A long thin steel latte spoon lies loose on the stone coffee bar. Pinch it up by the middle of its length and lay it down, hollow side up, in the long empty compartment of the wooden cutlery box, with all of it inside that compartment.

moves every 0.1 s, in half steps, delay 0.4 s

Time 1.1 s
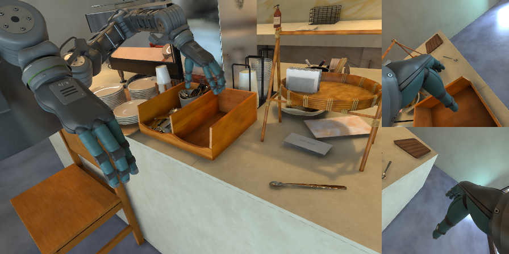C530 R460556329500600500576500435096t515488623i521606624m504606625r487607622e363502297 L502566424501600500425501566096t515512623i521394624m504394625r487393622e430521514

hold
B500501496
B500502485
B500504470
B500506455
B500508443
B499509434
B498510429
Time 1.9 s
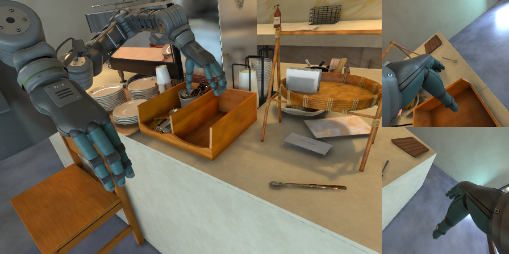C530 R458556326500600500574500432096t515488623i521606624m504606625r487607622e361502297 L503566420501600500427501568096t515512623i521394624m504394625r487393622e432521512

B498510427
B498510428
B497509433
B497508441
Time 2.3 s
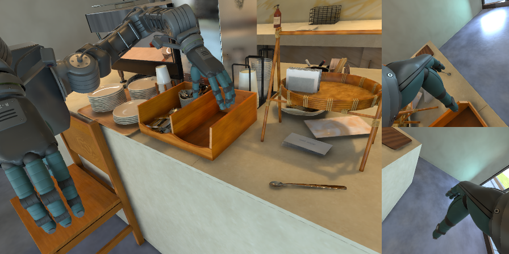C530 R446556311500600500561500421096t515488623i521606624m504606625r487607622e346502299 L506566396501600500440501580096t515512623i521394624m504394625r487393622e451521500

B498507452
B498504465
B499502481
hold
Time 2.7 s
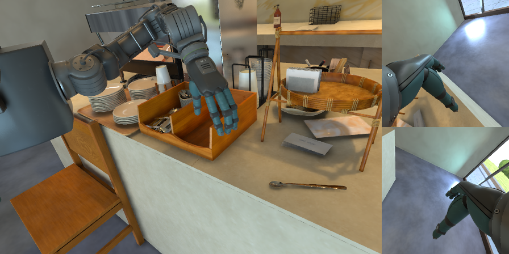C530 R427556297500600500543500410096t515488623i521606624m504606625r487607622e327502306 L503566368501600499457501590096t515512623i521394624m504394625r487393622e471521481

hold
hold
hold
hold
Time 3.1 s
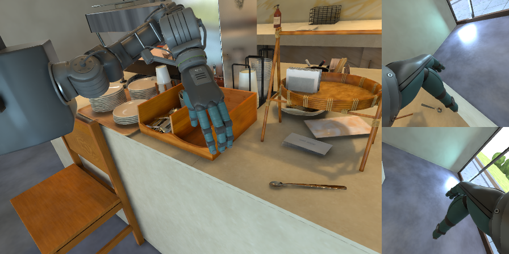C530 R418556293500600500535500406096t515488623i521606624m504606625r487607622e317502312 L500566356501600499466501594096t515512623i521394624m504394625r487393622e480521469

hold
hold
hold
Li499500500m500505500r500501500
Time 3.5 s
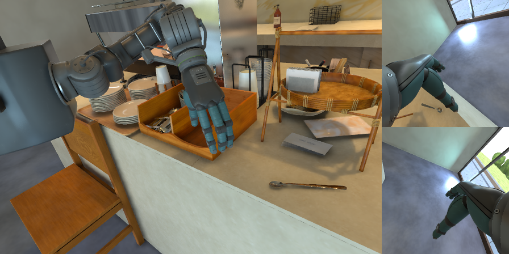C530 R418556293500600500535500406096t515488623i521606624m504606625r487607622e317502312 L500566356501600499465501594096t515512623i521394624m504394625r487393622e480521469

Li497500500m500529496r500518501
Li495500500m501554477r501547490
Li495500500m502553460r502563461
Lm502532455r502545449
Lm501511470r502519456
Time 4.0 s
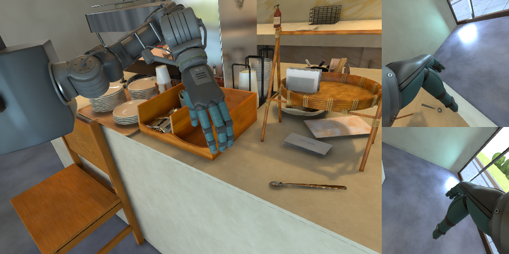C530 R418556293500600500535500406096t515488623i521606624m504606625r487607622e317502312 L501566356501600499465501594096t515512623i521394624m504397625r487394622e480521469

hold
hold
Lr500500498
L502500499t500496501i500508501r500500499
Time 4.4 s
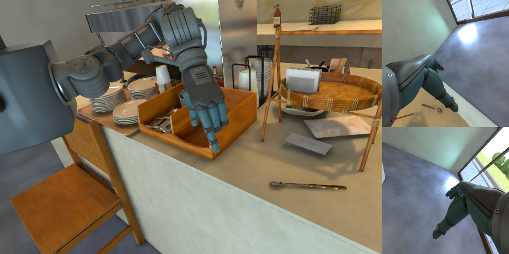C530 R418556293500600500535500406096t515488623i521606624m504606625r487607622e317502312 L501566356501600499465501594072t515512623i515395624m506455582r489459579e480521469

L516506500500504500500t500488501i500517498
L534512501502508499500t500488501i500516497
L557518503504510501500t500488499i500515488
L575524502504514501500t500490494i501513485
L587528500504518501500t500488486i501511487
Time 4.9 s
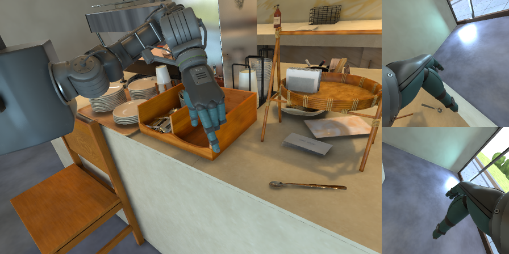C530 R418556293500600500535500406096t515488623i521606624m504606625r487607622e317502312 L501566356501600499465501594070t515512623i515396624m506456575r490460566e480521469

L594530501504518501500t500489484i501510494
L596532502504518501500t501489488i501509499
L595534505506520498500t501488494i501505500
L589544506506520498500t501489498i500505500
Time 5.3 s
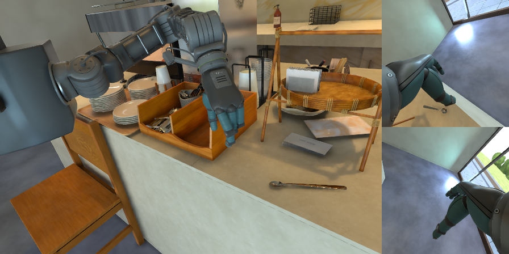C530 R418556293500600500535500406096t515488623i521606624m504606625r487607622e317502312 L512569357500600501473499596043t515496623i515420614m506456575r490460566e483524467

L583554508506520498500t500496499i500503500
L574566510506520498500
L566572513504520501500t500501500
L561576516504518501500t501498500
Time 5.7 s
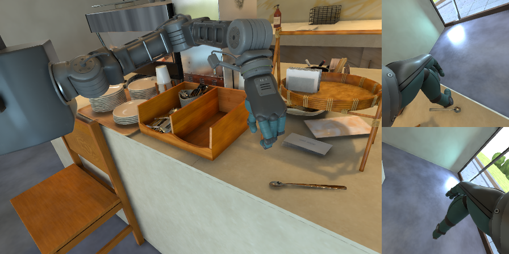C530 R418556293500600500535500406096t515488623i521606624m504606625r487607622e317502312 L532576358500600505486495599023t516481607i517431608m506456574r490460566e490532458

L558576515504518499500t501496500
L550574515506516498500t500499499i500502499
L542568515504514499500t500498500i500500499
L531560514504510499500
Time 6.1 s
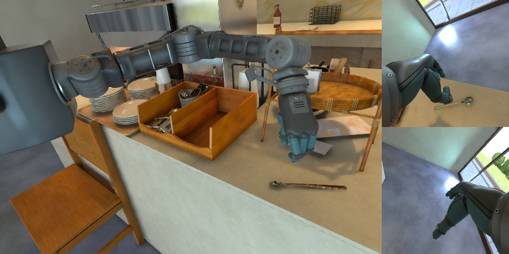C530 R418556293500600500535500406096t515488623i521606624m504606625r487607622e317502312 L549589360500600509501491600017t516477606i517433608m506457574r490460566e495540449

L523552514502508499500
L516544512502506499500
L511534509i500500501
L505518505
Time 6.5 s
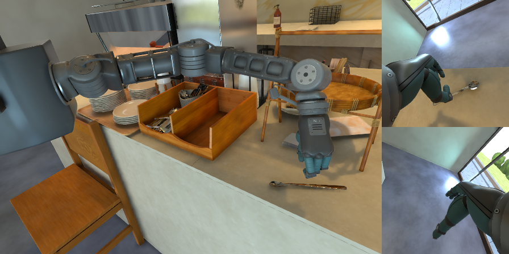C530 R418556293500600500535500406096t515488623i521606624m504606625r487607622e317502312 L560605364501599511513489598014t517474606i517434607m506457574r490460566e498548439

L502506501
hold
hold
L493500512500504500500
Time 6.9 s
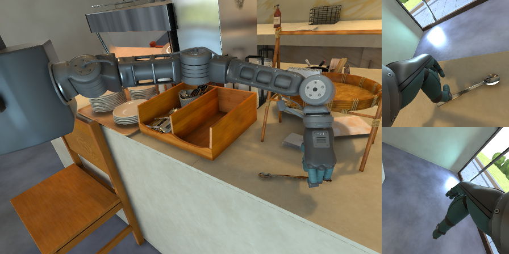C530 R418556293500600500535500406096t515488623i521606624m504606625r487607622e317502312 L564615366502599513517487598013t517473607i517433607m506457574r490460566e499553434

L485500527
L478500539500506500500
L474500547500508500500
L476502546500506500500
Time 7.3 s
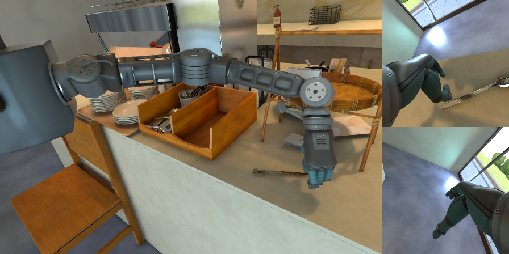C530 R418556293500600500535500406096t515488623i521606624m504606625r487607622e317502312 L564616367502599513517487598013t517473607i517433608m506457574r490460566e499553434

L478502539501506502500
L482502532
L486500525500504500500
L492500515
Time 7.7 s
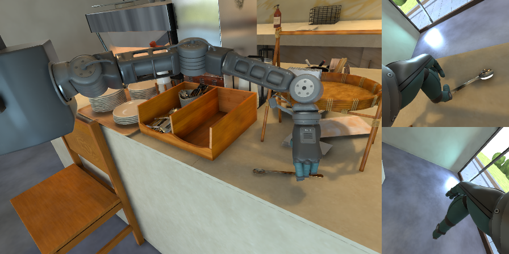C530 R418556293500600500535500406096t515488623i521606624m504606625r487607622e317502312 L559616375504599513522487597013t517473607i517433608m506457574r490460566e498547443

hold
hold
hold
L502502499
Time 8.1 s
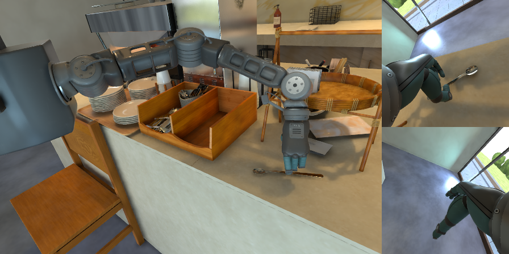C530 R418556293500600500535500406096t515488623i521606624m504606625r487607622e317502312 L556616382504599513525486596013t517473607i517433608m506457574r490460566e496541448

L502508499499500502500
L500510500499502502500
L500512500
L501512502
L501512502
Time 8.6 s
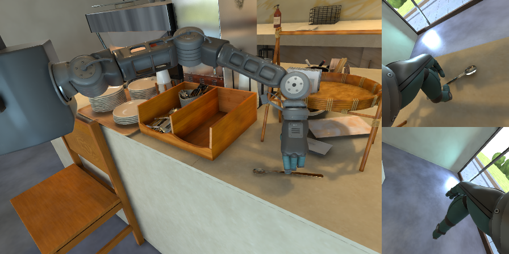C530 R418556293500600500535500406096t515488623i521606624m504606625r487607622e317502312 L556616382504599513525486596013t517473607i517433608m506457574r490460566e495540449

L500510500
L500510500
L500512500
L500512500
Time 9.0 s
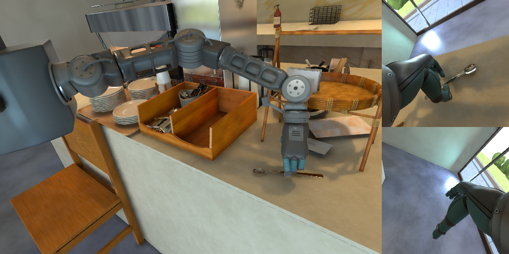C530 R418556293500600500535500406096t515488623i521606624m504606625r487607622e317502312 L556619382503599512526487596013t517473607i517433608m506457574r490460566e496542448

L500512500
L500512500
L500512500
L500512500
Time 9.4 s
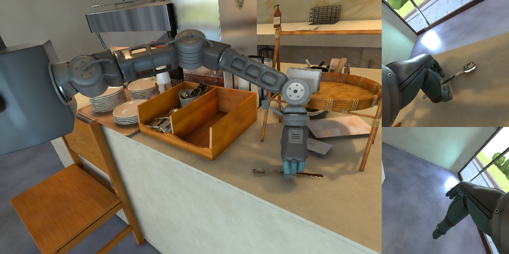C530 R418556293500600500535500406096t515488623i521606624m504606625r487607622e317502312 L556621382503599512526487596013t517473607i517433608m506457574r490460566e496542447

L500512500
L500500500
hold
hold
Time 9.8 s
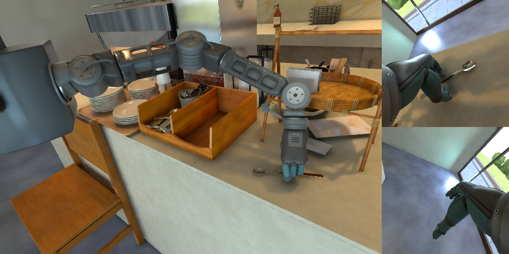C530 R418556293500600500535500406096t515488623i521606624m504606625r487607622e317502312 L556623382503599512526487596013t517473607i517433608m506457574r490460566e496543447

hold
hold
hold
Lt500498500i500503500
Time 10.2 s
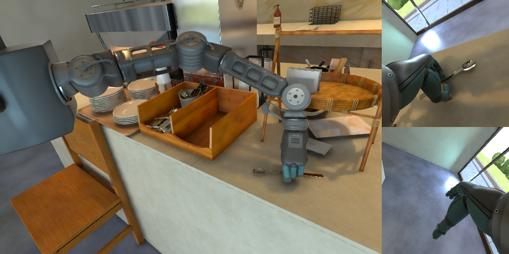C530 R418556293500600500535500406096t515488623i521606624m504606625r487607622e317502312 L556624382503599512526487596013t517473607i517433608m506457574r490460566e496544447

Lt500495500i500505500
hold
Li501505500
Li501505500
Lt500499500i500505500
Lt500503500i500506500
Li500506500
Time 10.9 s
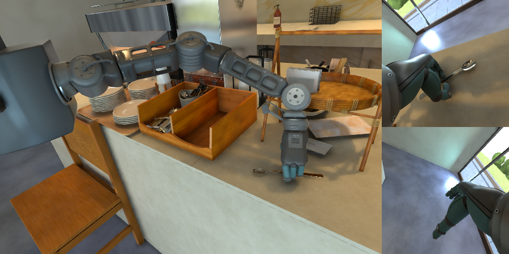C530 R418556293500600500535500406096t515488623i521606624m504606625r487607622e317502312 L556624382503599512526487596006t517468607i518437608m506457574r490460566e496544447

Li501506500
Lt500499500i500501499
Lt501496499i501502498m500500498r500500498
Lt500495500i500503499m501500500r500501500
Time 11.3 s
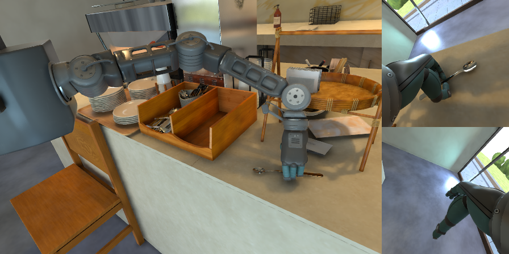C530 R418556293500600500535500406096t515488623i521606624m504606625r487607622e317502312 L556624382503599512526487596004t517469607i518443609m506457574r490460566e496544447

Lt500495500m500500501r500500501
Lt500499500i500501500m500500501r500500501
Lt500498498i500501498m500500498r500499498
L498504501m500500497r500500497
